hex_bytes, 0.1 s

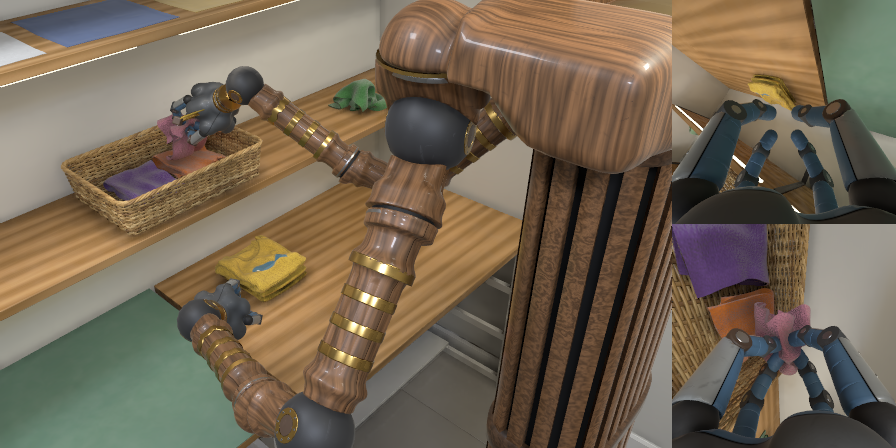R -378 674 1484, -60 56 57, 20 -58 79, 15, tips 0 -15 175, 23 -2 177, 8 19 177, -13 3 175. L -265 988 1136, 5 61 79, -21 78 -59, 37, tips 0 29 179, 29 0 179, 0 -28 179, -29 0 179. Base. Camera 1196, -2 55 83, 100 3 0

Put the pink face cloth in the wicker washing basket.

7F97EA7F8800800800B8D8007CF7FB8267F88077FD82C8037CB801805800800800800800800CE6800800800800800800800800800800800800800800800
